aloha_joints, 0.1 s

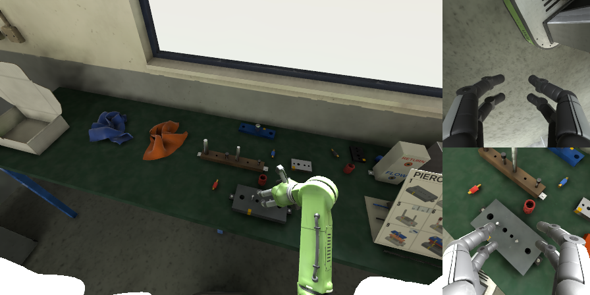R joints 9 -27 34 109 52 -107 91, 469 -183 964, 48 23 -85, 46 -89 2, 70, tips 18 -43 147, 18 43 147, -18 42 147, -18 -42 147. L joints 99 -14 9 49 141 52 137, -23 365 574, -31 -1 -95, -60 -78 20, 39, tips 18 28 147, 18 -28 146, -18 -28 146, -18 28 147. Torso joints 804. Base. Head 0 50. Camera 108 1 1646, 64 0 -77, 0 -100 0
[1.722, -0.240, 0.160, 0.858, 2.453, 0.915, 2.388, 0.31, 0.018, 0.028, 0.147, 0.018, -0.028, 0.146, -0.018, -0.028, 0.146, -0.018, 0.028, 0.147, 0.160, -0.470, 0.592, 1.895, 0.902, -1.868, 1.585, 0.55, 0.018, -0.043, 0.147, 0.018, 0.043, 0.147, -0.018, 0.042, 0.147, -0.018, -0.042, 0.147, 0.804, 0.000, 0.000, 0.000, 0.002, 0.872]

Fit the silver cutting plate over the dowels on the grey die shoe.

[1.722, -0.240, 0.159, 0.857, 2.453, 0.915, 2.388, 0.32, 0.018, 0.028, 0.147, 0.018, -0.028, 0.147, -0.018, -0.028, 0.147, -0.018, 0.028, 0.146, 0.225, -0.433, 0.672, 1.823, 1.034, -2.079, 1.598, 0.56, 0.018, -0.043, 0.147, 0.018, 0.043, 0.147, -0.018, 0.043, 0.147, -0.018, -0.043, 0.147, 0.804, 0.000, 0.000, 0.000, 0.001, 0.872]
